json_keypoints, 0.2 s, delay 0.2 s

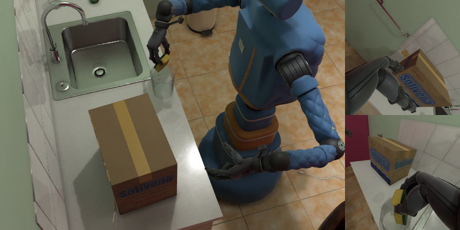R 490 -88 242, -16 35 -92, 86 50 4, 34, tips 16 19 125, 26 69 126, 6 70 126, -13 40 67. L 438 483 299, 49 -84 -25, -75 -55 37, 95, tips 17 9 123, 29 -101 125, 6 -103 124, -13 -40 67. Camera 789 1107 1601, -16 -54 -83, -96 28 0
{"right": {"points": [509.2, -130.1, 352.8, 466.5, -101.9, 240.9, 513.4, -74.7, 243.1], "thumb": [15.6, 19.0, 124.8], "index": [25.5, 69.5, 125.7], "middle": [5.6, 69.9, 125.6], "ring": [-13.1, 40.3, 66.6]}, "left": {"points": [379.7, 583.5, 328.2, 395.1, 451.7, 319.5, 481.4, 514.4, 277.5], "thumb": [16.8, 9.4, 122.8], "index": [28.5, -100.5, 124.7], "middle": [5.6, -103.2, 124.4], "ring": [-13.1, -39.8, 67.0]}}

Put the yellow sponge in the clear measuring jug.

{"right": {"points": [508.9, -129.3, 294.5, 472.4, -97.5, 182.9, 506.8, -77.6, 184.4], "thumb": [16.4, 27.9, 123.6], "index": [24.7, 65.1, 124.9], "middle": [5.6, 65.6, 124.1], "ring": [-13.1, 40.4, 66.7]}, "left": {"points": [379.7, 583.6, 327.9, 395.2, 451.9, 319.3, 481.3, 514.4, 277.4], "index": [29.0, -101.1, 124.7], "ring": [-13.0, -40.0, 66.5]}}
